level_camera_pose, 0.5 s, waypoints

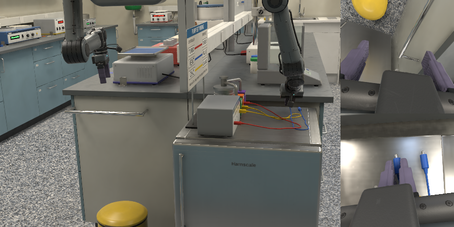R 522 516 1998, 8 69 72, 99 0 -11, 12. L -330 408 2164, 8 99 7, 6 -7 100, 94. Base. Camera 562, -1 27 96, 100 3 0
R631629750508569572599500489012 L417602791508599507506493600094 B500500500

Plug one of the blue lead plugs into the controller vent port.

R609616723469570565590499543000 L418602791
